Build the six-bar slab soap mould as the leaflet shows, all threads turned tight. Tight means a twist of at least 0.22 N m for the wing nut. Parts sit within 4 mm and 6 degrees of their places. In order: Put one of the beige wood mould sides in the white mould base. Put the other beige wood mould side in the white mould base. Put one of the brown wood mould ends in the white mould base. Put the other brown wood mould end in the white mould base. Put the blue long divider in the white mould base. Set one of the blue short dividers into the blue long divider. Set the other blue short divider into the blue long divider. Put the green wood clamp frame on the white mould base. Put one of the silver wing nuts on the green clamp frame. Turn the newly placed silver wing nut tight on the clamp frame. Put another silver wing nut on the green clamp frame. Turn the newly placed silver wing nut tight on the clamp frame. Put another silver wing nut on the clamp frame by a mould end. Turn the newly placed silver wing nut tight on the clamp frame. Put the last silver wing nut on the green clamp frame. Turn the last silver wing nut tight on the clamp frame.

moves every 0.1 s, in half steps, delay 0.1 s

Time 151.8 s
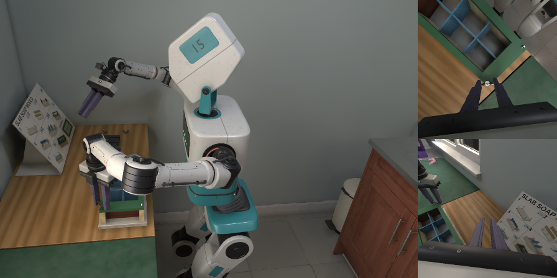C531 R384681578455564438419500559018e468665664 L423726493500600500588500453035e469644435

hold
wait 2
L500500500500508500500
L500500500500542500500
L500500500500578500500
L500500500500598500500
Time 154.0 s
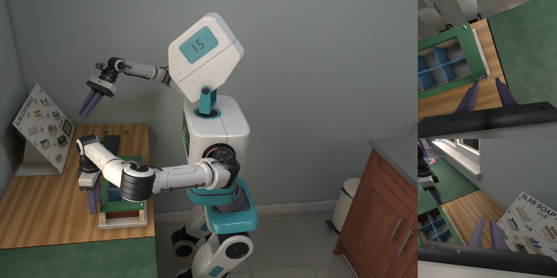C531 R383681578455564438419500559018e468665664 L418726489500600500502500400048e467649434

L537500508500480500500
L541500508500480500500
L541500499500480500500
L536500492501480498500
L528502481501480498500
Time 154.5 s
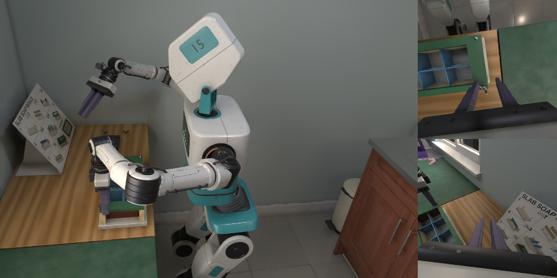C531 R384681578455564438419500559018e468665664 L428726490499600500521500402049e471647430

L518500473500478500500
L507500470498478499500
L495500470499480497500
L482500477501480498500e503498499
L474500484500480500500e498496504
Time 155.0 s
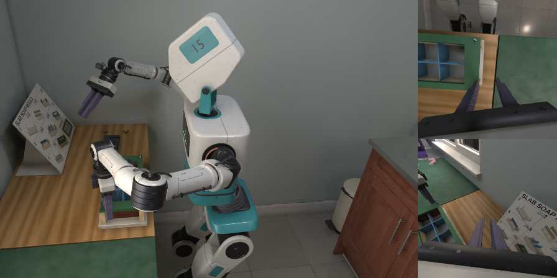C531 R384681578455564438419500559018e468665664 L430726483500600500540500408049e476648425

L471500487499480502500e494496508
L472500490499478502500
L475500505500480500500
L477500518500480500500
L481500528500480500500
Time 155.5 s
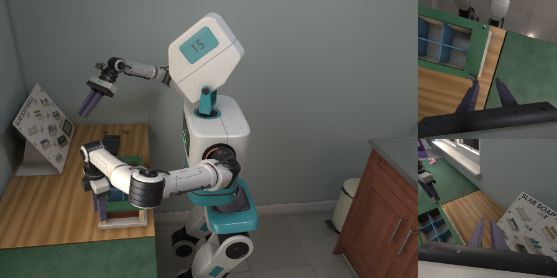C531 R384681578455564438419500559018e468665664 L424726482500600500556500417048e474647427

L488500532499478502500
L505500534501478503500
L519500532502480501500
L526500533502482501500
L528500533500480500500
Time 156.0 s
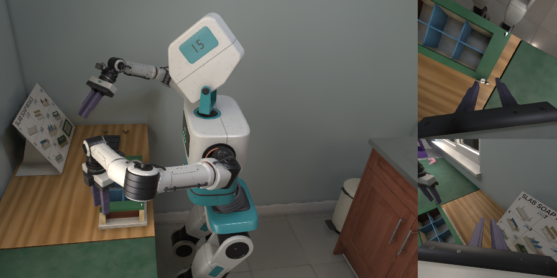C531 R383681578455564438419500559018e468665664 L424726490499600500572500430048e470646431

L532500525501480498500
L534500513501480498500
L534500500500480500500
L531500489500480500500
L524500481501480498500
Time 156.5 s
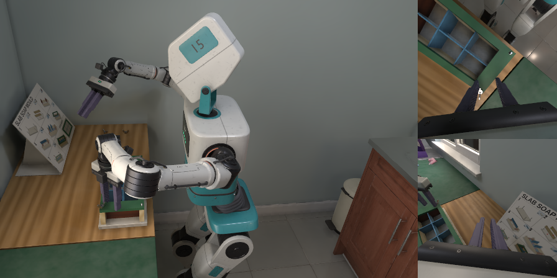C531 R383681578455564438419500559018e468665664 L432726494499600499584501446049e471644432

L512500472501480498500e522492480
L499502470500480500500e516494486
L490500472500480500500
L486500470498478499500
L482500473498478499500
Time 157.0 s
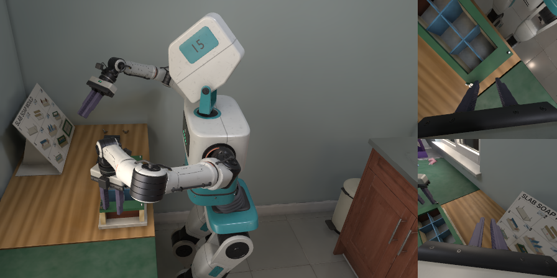C531 R384681578455564438419500559018e468665664 L434726487499600500593501462048e476643427

L477500488500480500500
L472500501500480500500
L480500503
L489500499499496502500
hold
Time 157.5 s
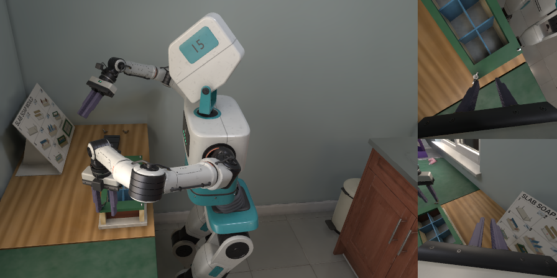C531 R383681578455564438419500559018e468665664 L429726485500600500597500477048e475644428

L499500502
L498500504500498500500
L487500511500492500500
L480500521502484501500
L484500530502480501500
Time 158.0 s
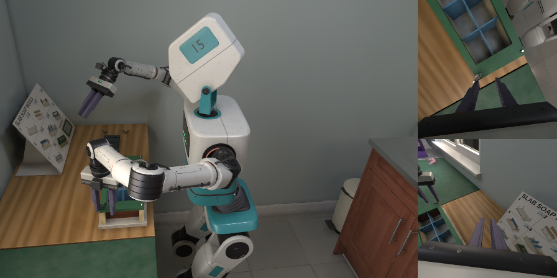C531 R384681578455564438419500559018e468665664 L427726486500600499598500481048e474644429

L495500536500480500500
L501500541500480500500
L502500544500480500500
L509500539502480501500
L518500530502480501500
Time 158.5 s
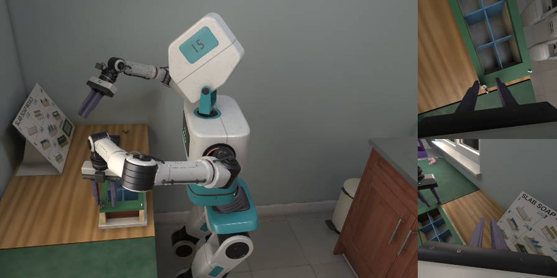C531 R383681578455564438419500559018e468665664 L426726496500600499600500501048e468642436

L528500519500480500500e503484508
L533500510500480500500
L530500498500480500500
L523500485500480500500
L515502476500478500500
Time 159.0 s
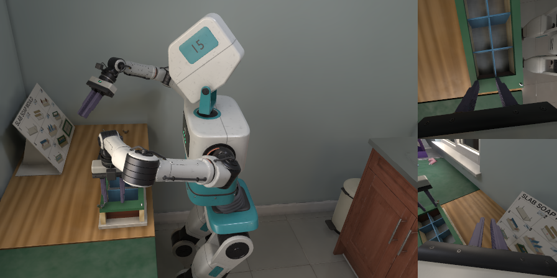C531 R383681578455564438419500559018e468665664 L432726500499600500598501518049e469639437

L510502472501478498500
L508500468499480497500
L502500470498480499500
L488500476500480500500
L475500483500478500500
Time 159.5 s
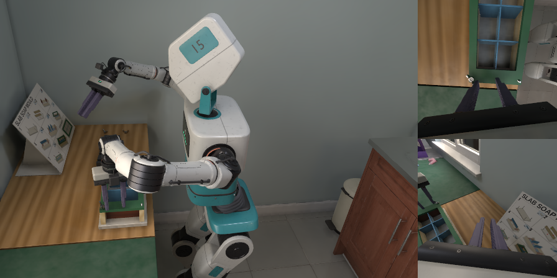C531 R384681578455564438419500559018e468665664 L435726492499600500592501539048e474639431

L469500491500478500500
L465500498499480502500
L466500514499480502500
L472500528500480500500
L474500534500480500500
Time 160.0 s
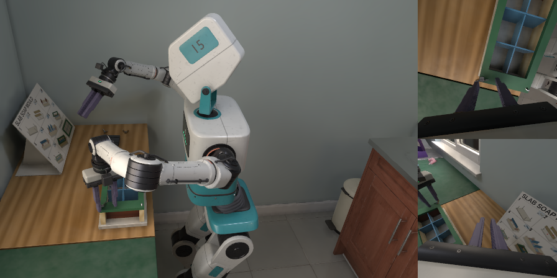C531 R384681578455564438419500559018e468665664 L427726492500600500583500556048e472640434

L475500535499480502500e478490538
L484500535499480502500
L498500535500480500500
L510500532502480501500
L519500528502480501500
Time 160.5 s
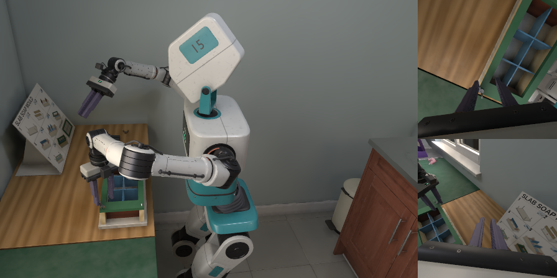C531 R383681578455564438419500559018e468665664 L423726501500600499570501571049e466638443

L525500517502480501500
L528500503500480500500
L526500489500478500500
L526500484500478500500
L526500480501480498500
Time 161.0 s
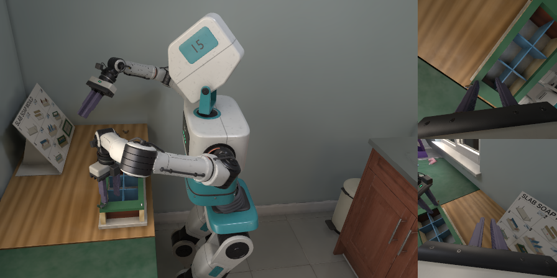C531 R383681578455564438419500559018e468665664 L429726503499600500555501583048e467636443

L519500476499480497500
L503500472498478499500
L491500470500478500500
L480500474500480500500
L473500477498480499500
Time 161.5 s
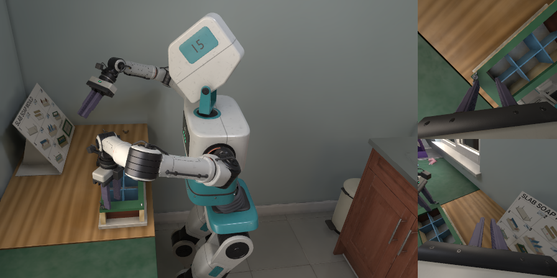C531 R383681578455564438419500559018e468665664 L431726497499600500538500593047e471635438

L465500489
L463500501500490500500
L471502496499458502500e494492515
L483502485499428502500e504482509
L496502487500446500500
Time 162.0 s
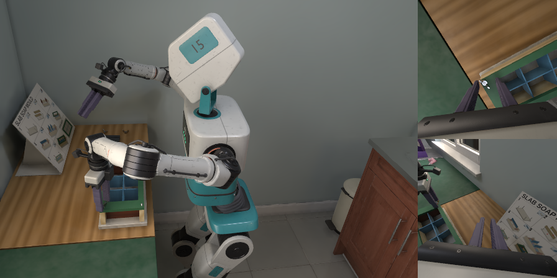C531 R383681578455564438419500559018e468665664 L424727494500600500518500598048e469636440

L500500496500480500500
hold
hold
L500500500500500500460
L500500500500500500460
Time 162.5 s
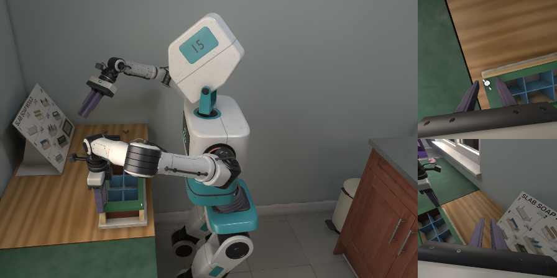C531 R383681578455564438419500559018e468665664 L423727493500600500494500600048e470634440

L500500500500500500460
hold
L500500500500500500475
hold
L499500502500508500500
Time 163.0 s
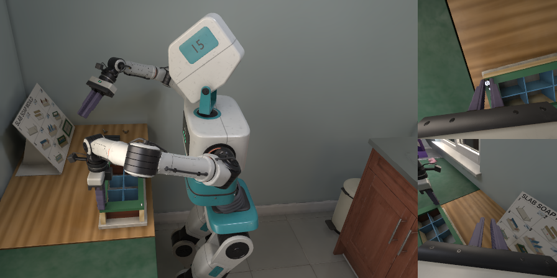C531 R383681578455564438419500559018e468665664 L423727492500600499493500600014e470634440

L499500502500542500500
L499500502500580500500
L499500502500598500500
L499500502500602500500
L499500502500602500500e498516490
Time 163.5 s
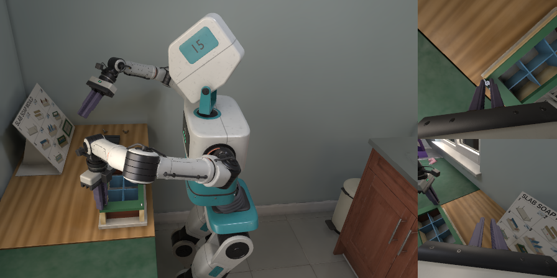C531 R383681578455564438419500559018e468665664 L423727492500600499550501587013e470637438

L499500502500602500500
L499500502500602500500
L499500502500602500500e498514495
L499500502500604500500
L499500502500598500500
